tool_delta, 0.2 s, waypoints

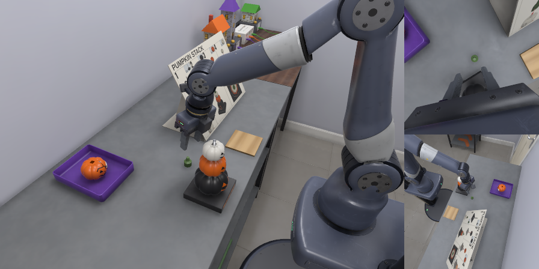R -16 506 595, -14 98 12, 69 1 73, 46. Base. Camera 630, 2 63 78, 100 -3 0

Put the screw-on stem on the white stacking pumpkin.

R509508544499486501500
